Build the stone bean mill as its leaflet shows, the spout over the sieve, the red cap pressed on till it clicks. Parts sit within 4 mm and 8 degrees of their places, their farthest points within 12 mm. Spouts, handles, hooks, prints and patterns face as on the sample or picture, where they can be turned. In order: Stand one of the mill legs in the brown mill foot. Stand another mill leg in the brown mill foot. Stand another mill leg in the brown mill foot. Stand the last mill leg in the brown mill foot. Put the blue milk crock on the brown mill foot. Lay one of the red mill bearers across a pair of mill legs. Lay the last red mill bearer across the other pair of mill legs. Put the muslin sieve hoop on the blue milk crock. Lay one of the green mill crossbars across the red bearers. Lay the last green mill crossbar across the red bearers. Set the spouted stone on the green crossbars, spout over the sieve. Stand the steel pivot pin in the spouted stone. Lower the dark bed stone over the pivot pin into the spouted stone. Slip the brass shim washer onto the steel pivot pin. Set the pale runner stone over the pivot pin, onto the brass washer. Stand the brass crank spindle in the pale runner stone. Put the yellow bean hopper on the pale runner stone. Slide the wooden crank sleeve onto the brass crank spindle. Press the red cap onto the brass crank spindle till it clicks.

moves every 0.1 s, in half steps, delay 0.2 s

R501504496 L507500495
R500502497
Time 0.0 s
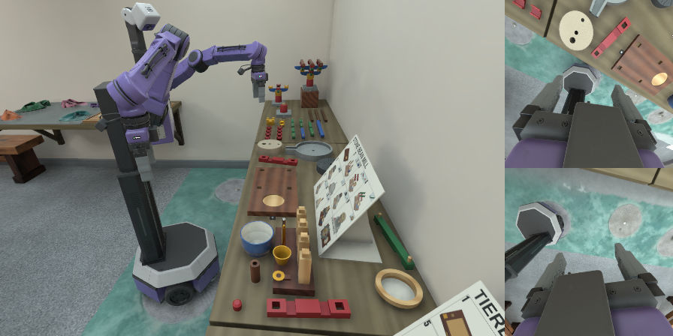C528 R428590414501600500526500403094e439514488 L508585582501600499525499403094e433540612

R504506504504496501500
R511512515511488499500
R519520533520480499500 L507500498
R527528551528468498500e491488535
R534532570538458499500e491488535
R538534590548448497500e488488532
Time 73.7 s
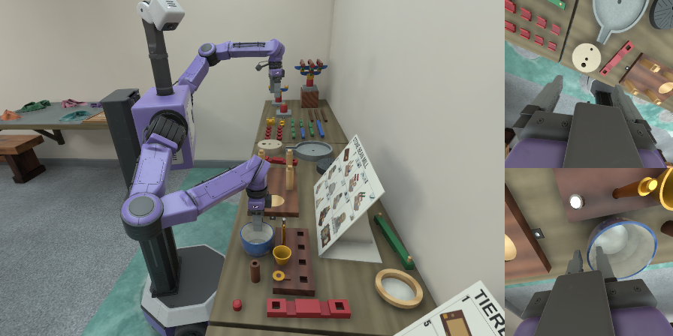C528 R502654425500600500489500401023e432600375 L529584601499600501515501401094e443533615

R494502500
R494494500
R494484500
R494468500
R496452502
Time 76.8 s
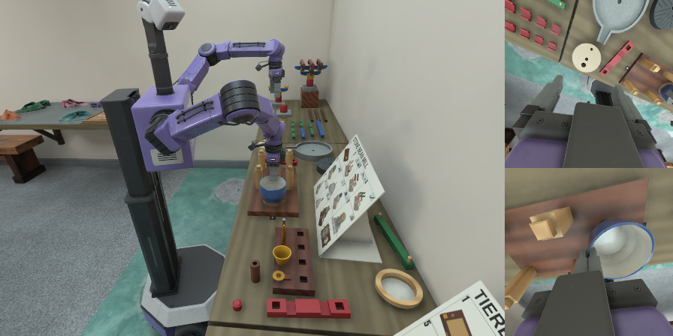C528 R519644485500600500489500401006e491545418 L529585601499600501515501401094e443533615

R501524499493500502500
R499524499494500500500
R497524500
R497518500
R499514499
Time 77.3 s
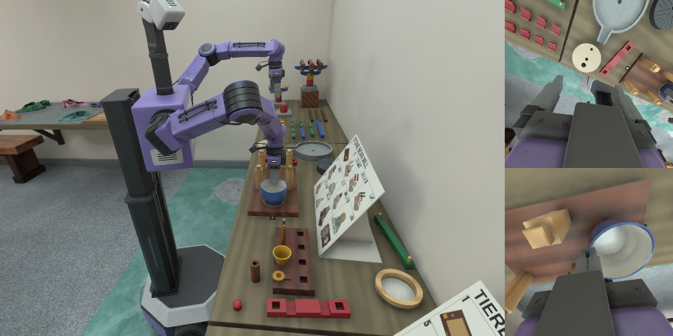C528 R520648485499600497489496401006e492545421 L529585601499600501515501401094e443533615

hold
hold
hold
hold
R497504500501500501522 L497506495500502500500
L496514486500506500460
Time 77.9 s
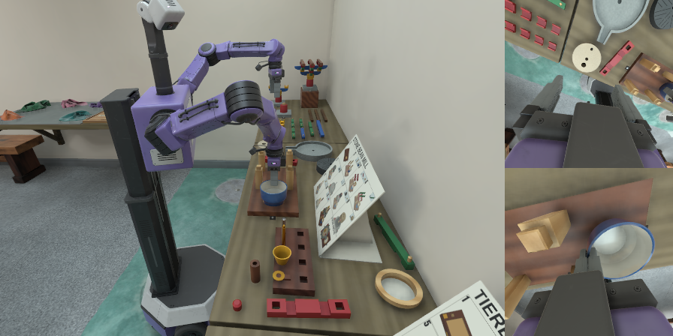C528 R520649485499600496489496401006e493546422 L529584601499600501515501401094e443533615

L497534473500512500500
L498556460500516500500
R496502499 L499584448500520500500
R496500499 L499606438499524499500e542536498
R499494499 L500624431499528499500e548544497
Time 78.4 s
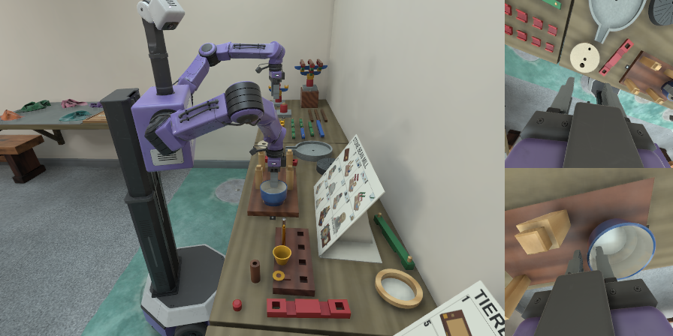C528 R520650485499600496489496401028e493546422 L529588598499600501510501401054e444533615

R499480499 L499632429499530499500e555550496
R499460499 L499636429499530499500e559548488
R498440496 L499638429499528499500e564550482
R499420483 L499638429499528499500e567552476
R499404465501500499500 L499640429499526499500e569558473
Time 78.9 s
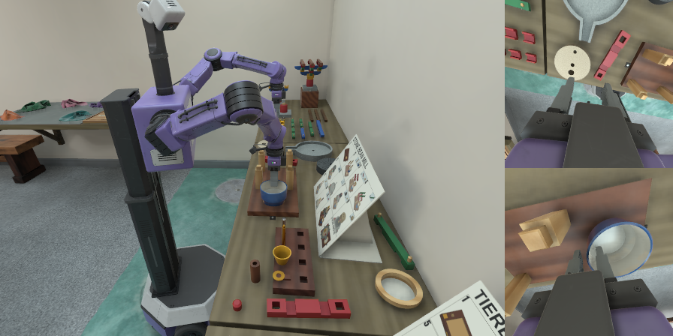C528 R520648485499600496489496401028e492545421 L530610586499600501493500400054e450540615

R503394443 L499640432499526499500e571562469
R505388429 L499638435500526497500e569564465
R505388419 L498628442500522497500e565566464
R505388413501500501500 L497614455500518497500
R505388410e439498430 L498590472499512499500
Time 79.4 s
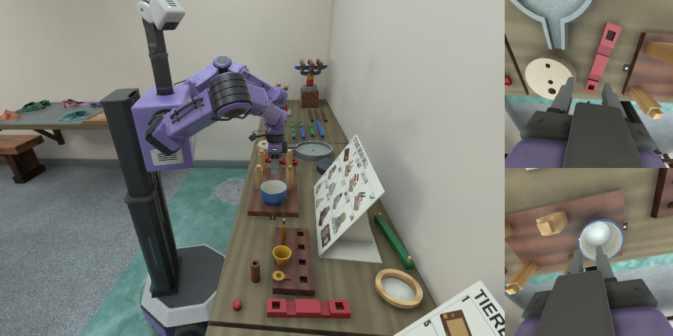C528 R521630478500600497489497401028e484539411 L530636573499600500475500403054e461549612

R506388409503500500500 L498568485
R506392406 L497544495
R506396406 L497526497
R504408412500500500500 L497514500
R503422422e469510472
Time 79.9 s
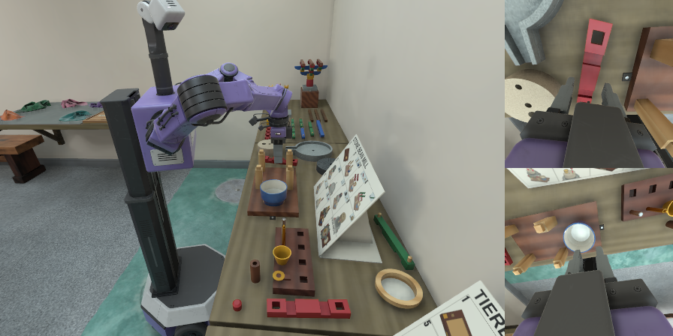C528 R522609462500600499490499401028e470538396 L531654566500600500467500406054e467557608

R502444438501500501500e482510481
R503464452e494510489
R502484467
R500496479
hold
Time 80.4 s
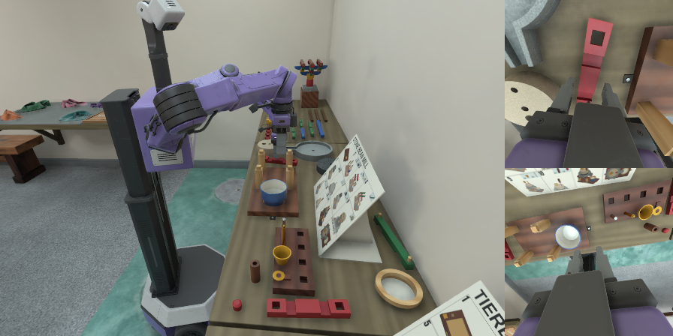C528 R524594448500600501490501401028e461540388 L531655566500600500467500406054e468558607

hold
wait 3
L496500502
L493500505
hold
L493502505
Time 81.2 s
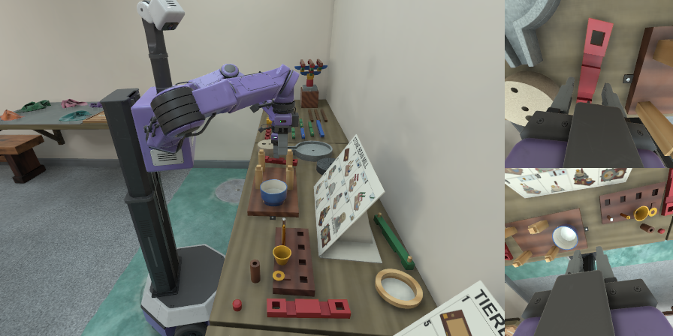C528 R524594445500600500490500401028e460541387 L531655566500600500467500406054e468558607

hold
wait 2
L497508500
L499518501
L500532500
L500544500
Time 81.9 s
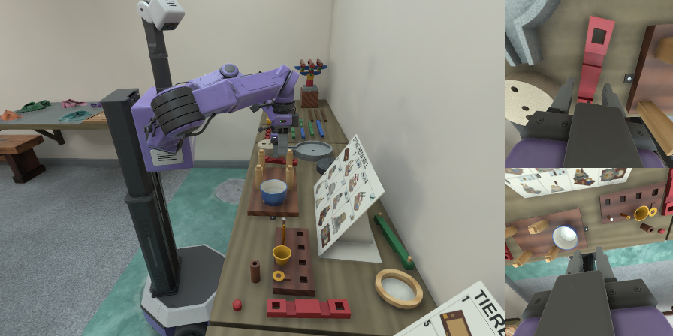C528 R524594445500600500490500401028e460541387 L530656567500600500467500406054e467557608

L499546499
L497542500
L497530500
L496520502
hold
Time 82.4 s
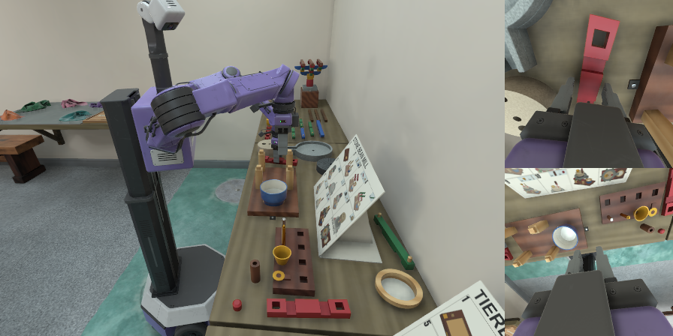C528 R524594445500600500490500401028e460541387 L531662567500600500467500406054e470561606

hold
hold
L497502500500500500460
L497502500500500500460
L497502500500500500460
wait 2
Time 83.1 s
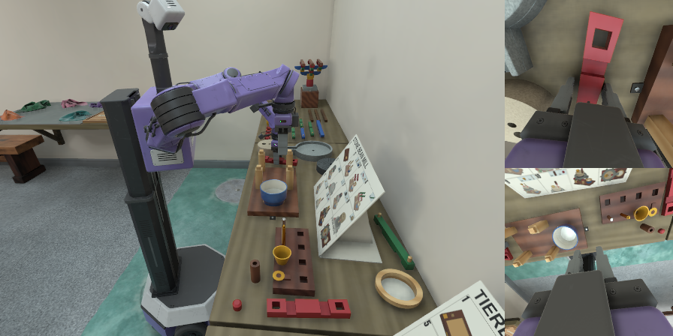C528 R524594445500600500490500401028e460541387 L531665567500600500467500406054e470562606

hold
L496500502501500499460
L496500502501500499490
L496498502500500500490
L497490500500500500490e504514498
L497478500
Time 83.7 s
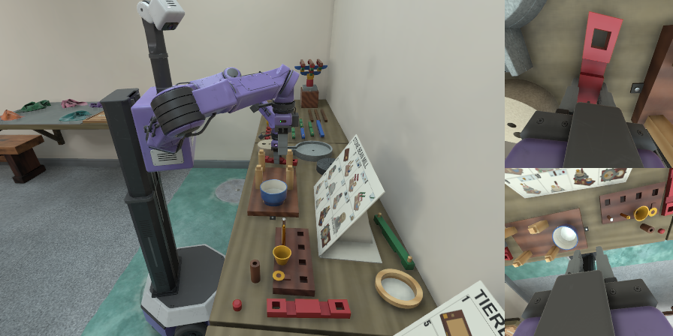C528 R524594445500600500490500401028e460541387 L530665567500600500467500406037e470562606

L497462500
L496450502
L497440500
L497436500
L496432499500502500500
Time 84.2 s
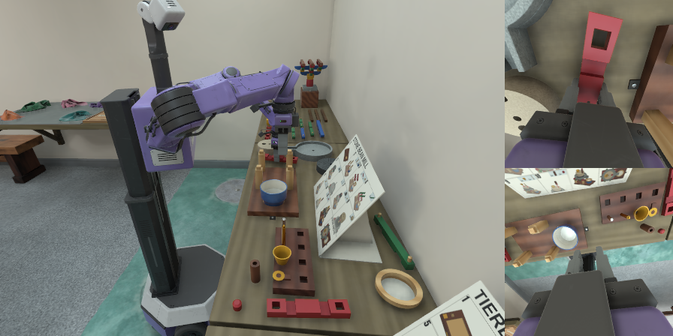C528 R524594445500600500490500401028e460541387 L530661567500600500467500406037e469560607

L496426496500504500500e492476500
L489410488500510500500e489472501
L484396475500518500500e487468499
L477392460500532500500
L470398446500542500500
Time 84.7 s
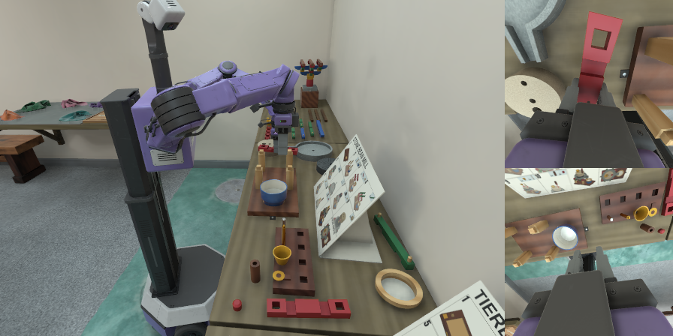C528 R524594445500600500490500401028e460541387 L530647566500600500466500406037e466553608

L467414435500550500500
L465430431501552501500
L464446430501554501500
L464458430500554500500e517494475
L462466428500554500500e519500476
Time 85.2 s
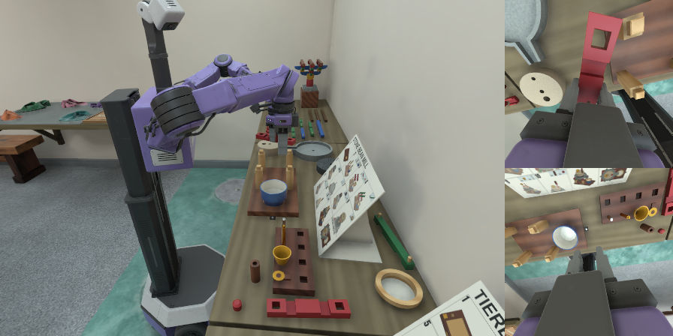C528 R524594445500600500490500401028e460541387 L526629556501600500443500418037e462545608

L464472430499554501500
L464478430499554501500
L464482430500554500500
L464488430500554500500
L462492428500554500500
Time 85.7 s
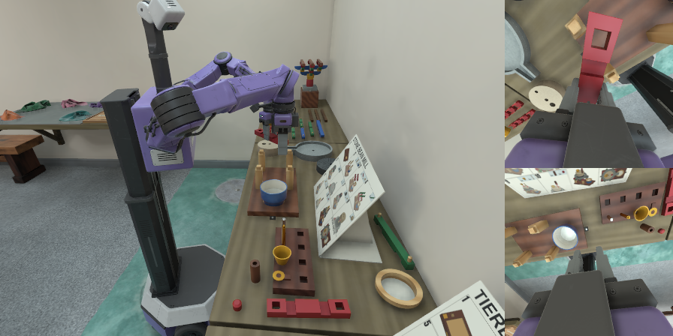C528 R524594445500600500490500401028e460541387 L519622543500600500418500443037e464543604

L464496430500554500500e531516466
L462500428500554500500e531520469
L464504430500554500500
L464510430500552500500
L467522435500550500500
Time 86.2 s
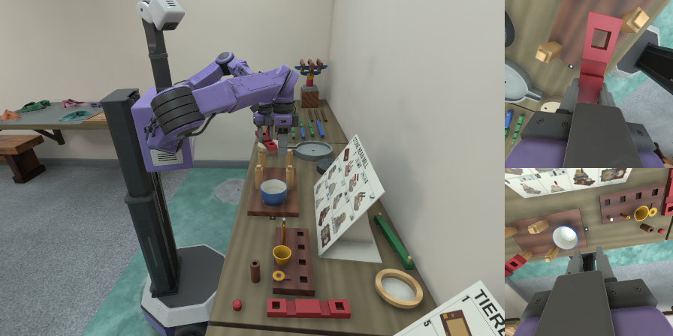C528 R524594445500600500490500401028e460541387 L513620529500600501403500476037e467543598

L470532444497542500500
L478540462497530500500
L485540478497518500500
L492532491
L496524499
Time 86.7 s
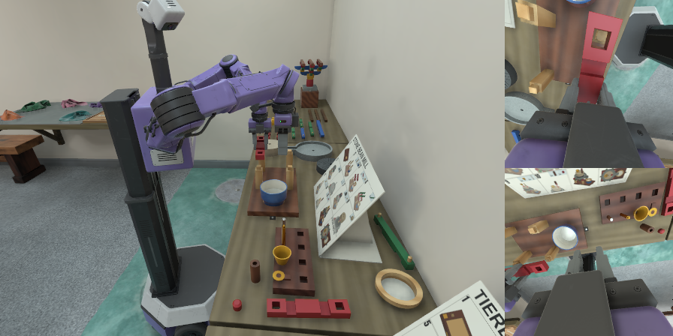C528 R524594445500600500490500401028e460541387 L507624517500600500400500507037e472546591

hold
hold
hold
hold
L497504500497500500500
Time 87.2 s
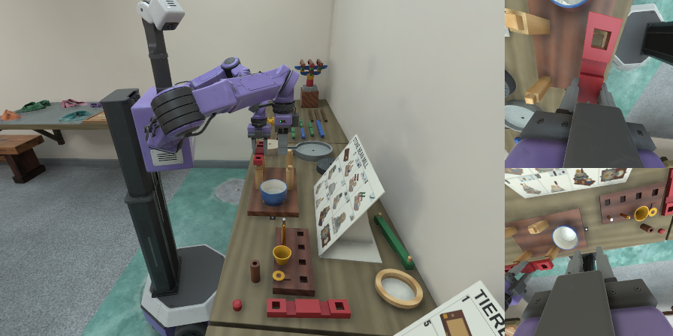C528 R524594445500600500490500401028e460541387 L506628516500600500401500510037e474548590

L497508497493500499500
L497514497e506530514
L497516497491500498500e506532514
L496518499493500499500
L496518499
L497516503
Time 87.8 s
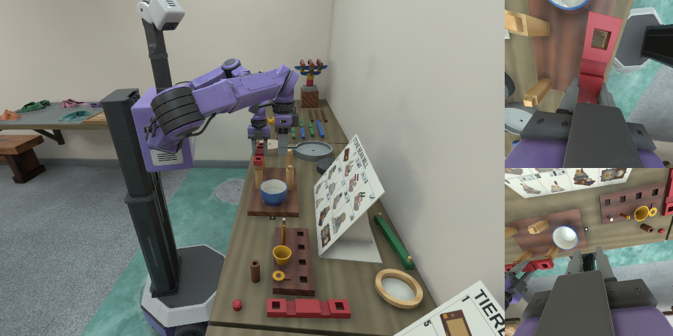C528 R524594445500600500490500401028e460541387 L506630516500600497401500511037e474550592

L497514506
L499512507
L499512510
L499510510500500500500
L498512509503500500500
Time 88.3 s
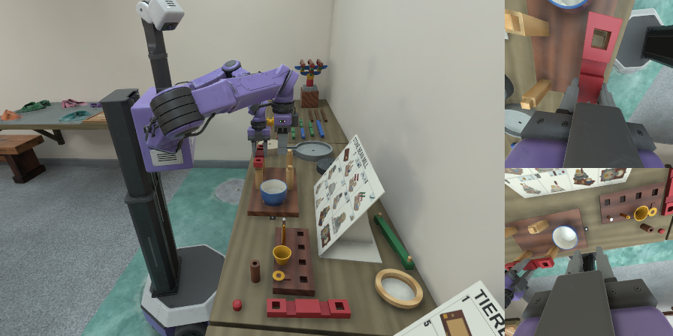C528 R524594445500600501490500401028e460541387 L506632516500600496401501510037e474551593

L497516506506500500500
L497522503506500500500
L496530502
L497536503
L497540506
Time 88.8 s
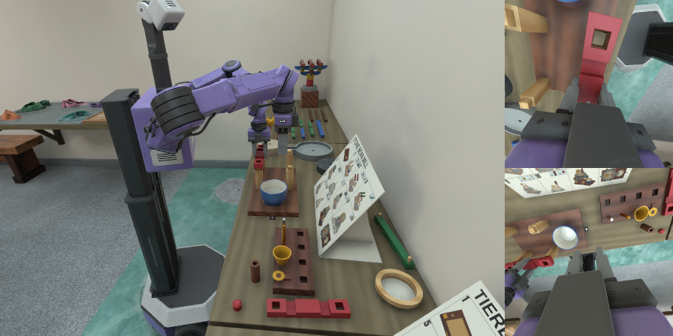C528 R524594445500600500490500401028e460541387 L507633517501600499401501510037e475551592

L499540507
L499538507
L500540508
L500540508501500501500
L500538508
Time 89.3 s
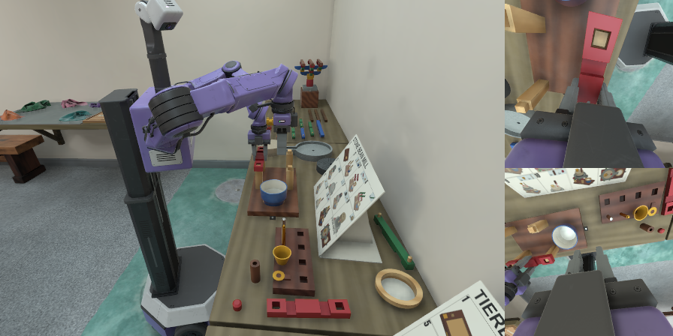C528 R523593445500600501490501401028e460541387 L507636517501600499401501510037e475553592

L497522506e511518488
L497504506e508508488
L496500504
hold
hold
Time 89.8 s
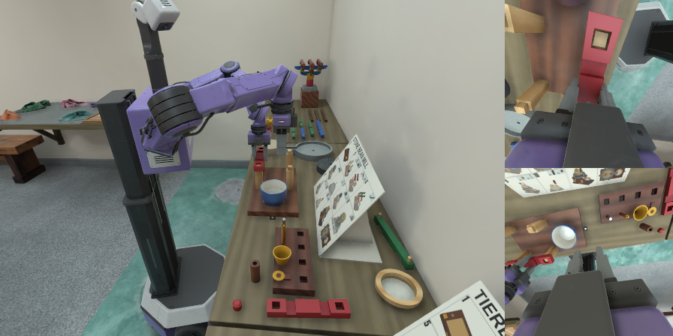C528 R523594444500600501490501401028e462539389 L507636517501600500401501510037e475554593

hold
hold
hold
R497494489 L496502499501500501517
R496488478500500500523
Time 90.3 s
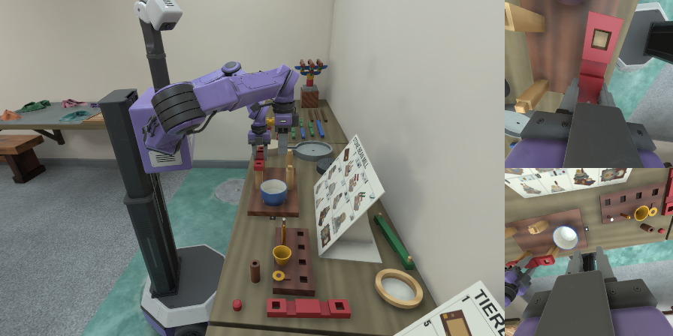C528 R524594446500600500490500401028e461539389 L507636517501600499401501510037e475553593

R497486455e495520485
R499490429e494542473
R501502399501498499500e494570462 L496500496
R506518379e488584457 L497500497
R507534366499496499500e481588459 L497492500
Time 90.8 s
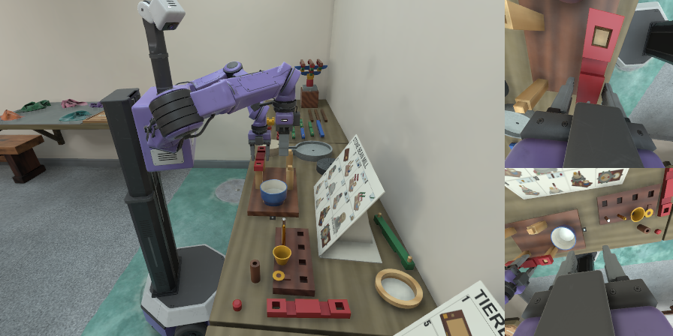C528 R525592441500600500490500401051e458543385 L507636517500600499401500510054e475553591

R508544362e480584466 L497480503
R508550362e477582472 L497458506
R508554362497498500500e479574479 L501438514
R508558362 L504420538
R507562364497496500500 L508410566
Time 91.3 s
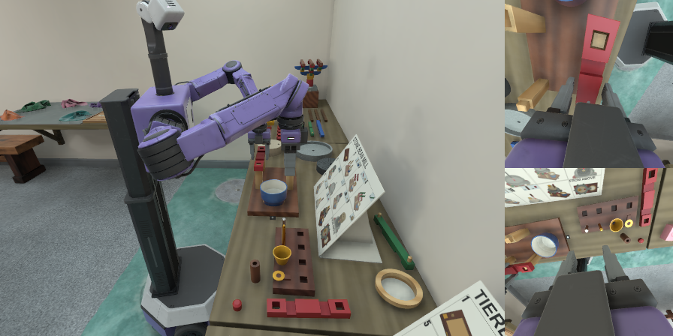C528 R527597417501600501492501400051e453562376 L506634517500600500401500510054e475551592

R507564366 L511408593e451474564
R507566372 L515410612e446482570
R509568376496498502500 L517416628500500500500e443488570
R510572380496498502500 L520422636e443490564
R512574385496496502500 L521430642e445492555
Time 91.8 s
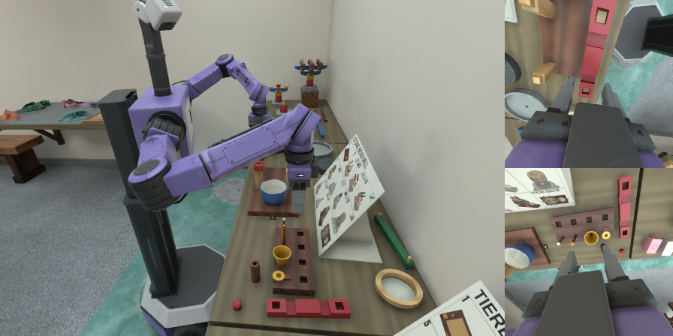C528 R528609389501600501493502400051e448575373 L508617527500600500401500510054e466546602

R512578387 L521434648e449492545
R510586396 L522438649e452492535
R507598405 L519438646e458494529
R500616428499498499500 L519440641
R497628452 L518446636
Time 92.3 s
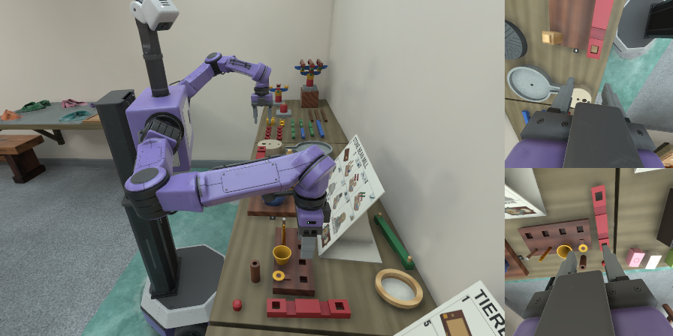C528 R531623367499600501495501400051e447576373 L512603552500600499401501510054e452546618

R493626475 L516456627
R491614486 L510468611503500500500
R491590492 L508484585
R493566493 L502498558
R491542495 L499506531
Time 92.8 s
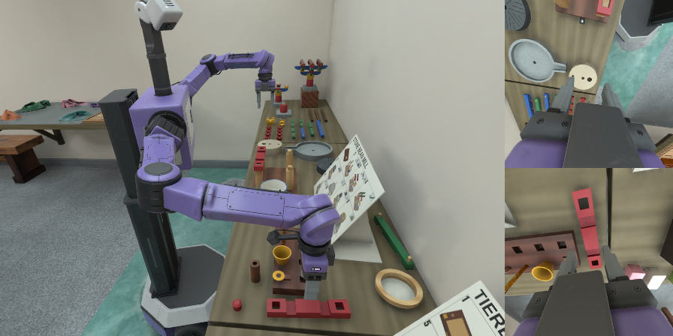C528 R532646358499600501496500400051e449576373 L516593578500600499401500510054e443547624

R491524495 L496508513
R490512496 L495504503
R493504499
hold
hold
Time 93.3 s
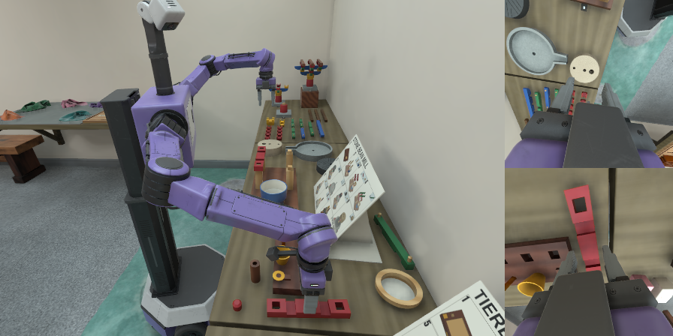C528 R532655357499600501496500400051e451575374 L517593585500600500401500511054e441548626

hold
hold
hold
hold
hold
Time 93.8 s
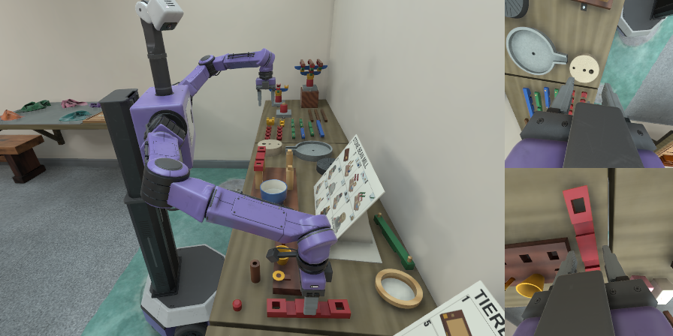C528 R532655356500600500496500400051e451575374 L517593585500600500401500511054e441548626

hold
L493498496
hold
L494500497
hold
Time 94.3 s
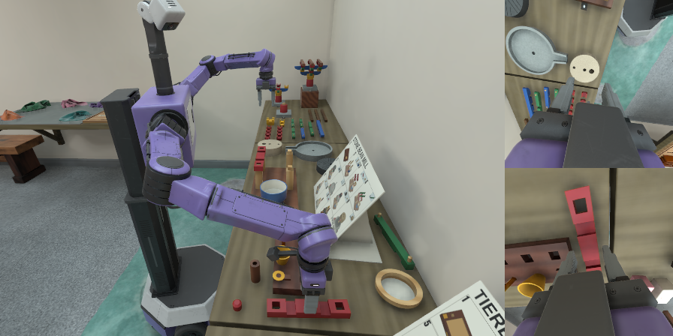C528 R532655357500600500496500400051e451575374 L517593586500600500401500510054e441548626

hold
hold
R493504505
R492514503499500499500
R492530503
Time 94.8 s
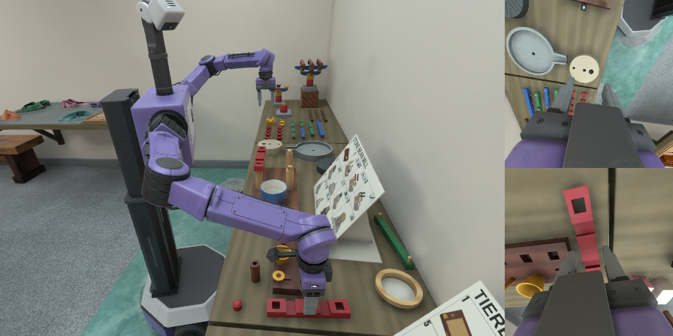C528 R532655357500600500496500400051e451575374 L517593585500600500401500511054e441548626

R493540502
R493542502
R493536502
R495526503
R493516502
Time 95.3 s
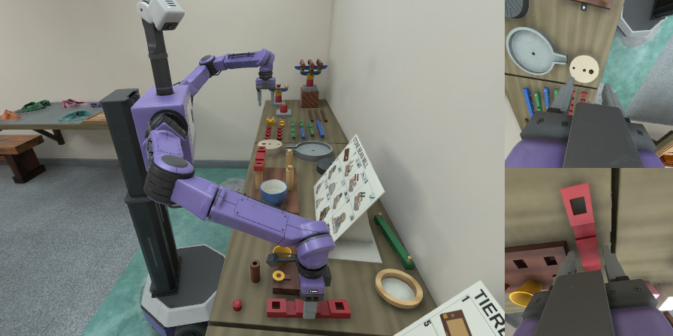C528 R532661357500600500496500400051e453574374 L517593585500600500401500511054e441548626

hold
hold
hold
R493498502500500500460
R493498502500500500460
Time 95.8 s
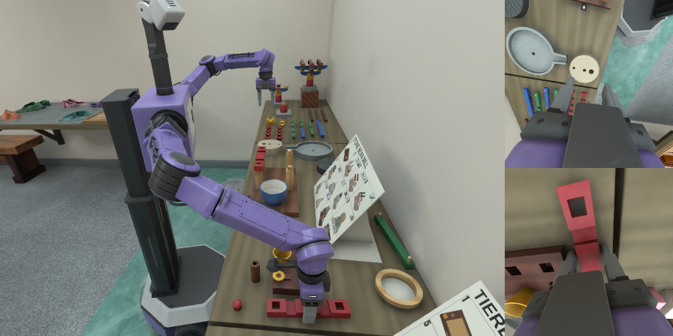C528 R532665357500600500496500400051e455573375 L517593585500600500401500511054e441548626

R493496502500500500460
R493496502500500500490
R493496502500500500490
R493486502500502500490
R493476502
R493458502
R492446503
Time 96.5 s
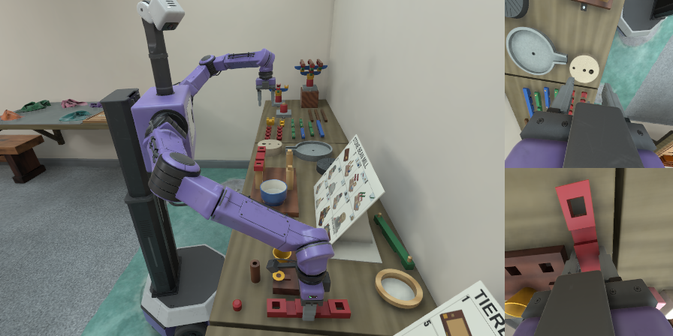C528 R532665357500600500496500400037e455573375 L517593585500600500401500511054e441548626

R492438503
R492434503
R490434502
R492434503
R492434503500498500500
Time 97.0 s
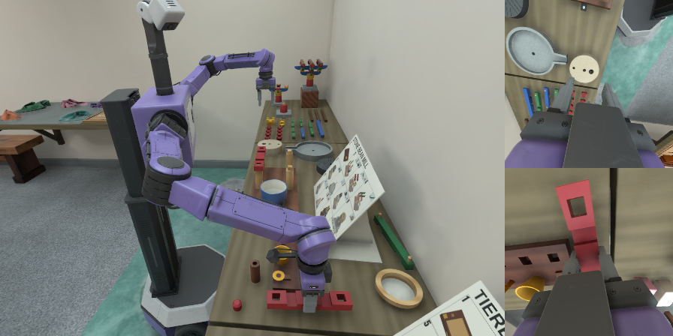C528 R532656357500600500495500400037e451575374 L517593585500600500401500511054e441548626

R492434506
R491432516500496500500
R493430532500492500500
R496430561500484500500
R498434589500476500500
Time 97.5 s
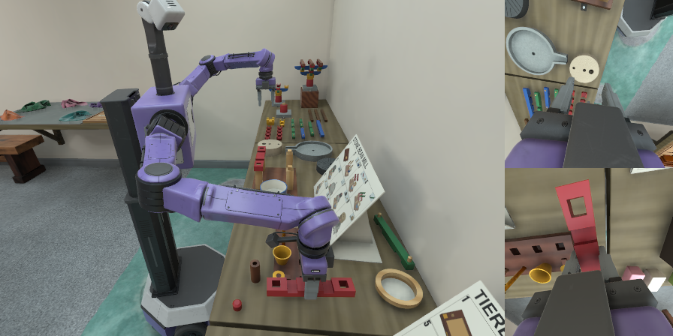C528 R532643357500600500496500400037e447578373 L517593585500600500401500511054e441548626

R498440619499468501500
R498446635500464500500
R498454646500460500500
R500460650501458501500
R500464653501458501500
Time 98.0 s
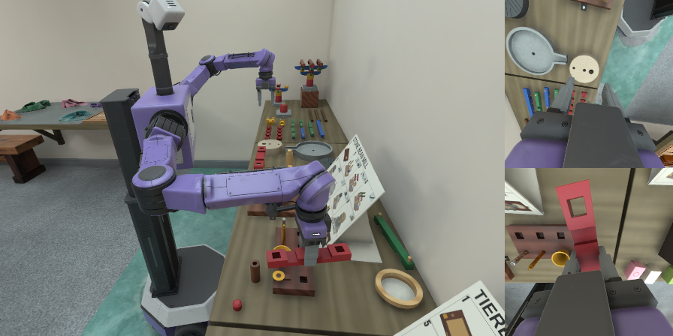C528 R533631373501600499511499401037e446579372 L517593585500600500401500511054e441548626

R500470653501458501500
R499474654501458501500
R499476654501458501500
R499478654501458501500
R502480654501458501500e581412556
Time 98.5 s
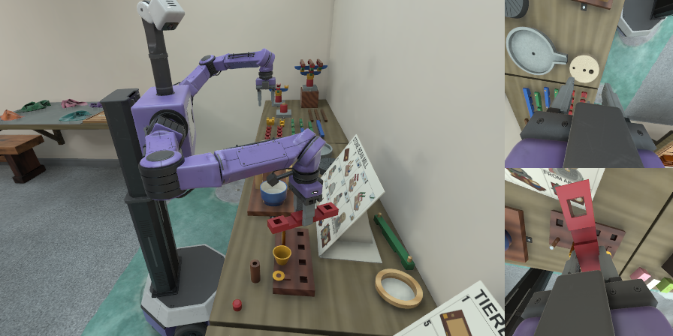C528 R534624401500600499537499407037e452570374 L517593585500600500401500511054e441548626

R502482654503458500500e586420566
R502484657503458500500e589430574
R502486657501458499500e590434583
R502486657500456500500e590442591
R502488657500456500500e589450598
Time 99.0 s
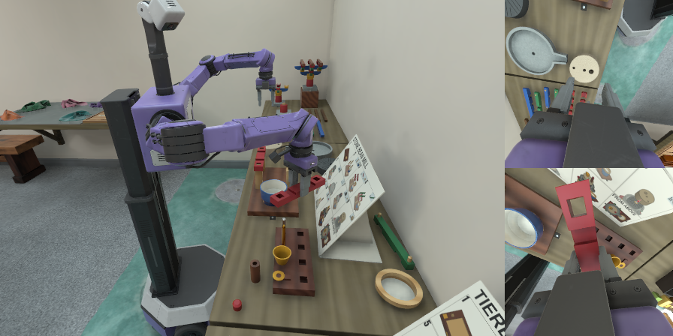C528 R536620430500600499561499421037e464555382 L517593585500600500401500511054e441548626

R502490657501456501500e588460606
R503494658503458500500e586470611
R503496658503458500500e582480616
R503498658503458500500e578488620
R503500658503458500500e574498625
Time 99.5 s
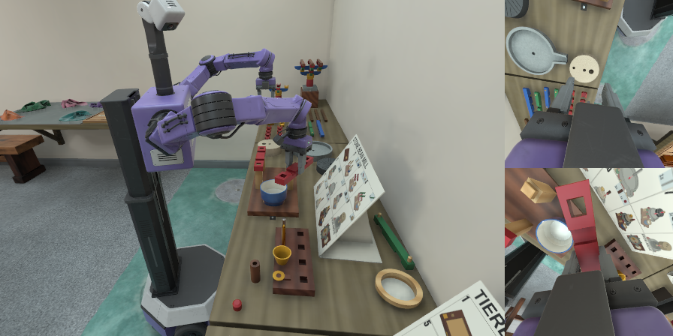C528 R537618459500600498581499441037e478545398 L517593585500600500401500511054e441548626

R503504658503456500500e568506631
R503508658501456499500e563516634
R503516656501458499500e556526636
R503524650501460499500e550536633
R503536629503466500500 Le519506493
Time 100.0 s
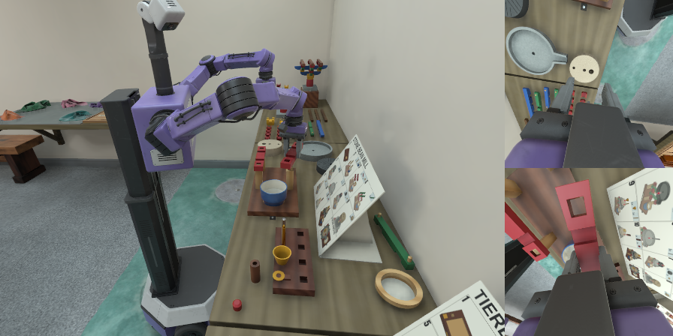C528 R538618488500600499594500465037e490542420 L517593585500600500401500511054e441548626

R501546603503472500500
R500550569503482500500
R499546540501488499500
R500536518
R497524506501498499500
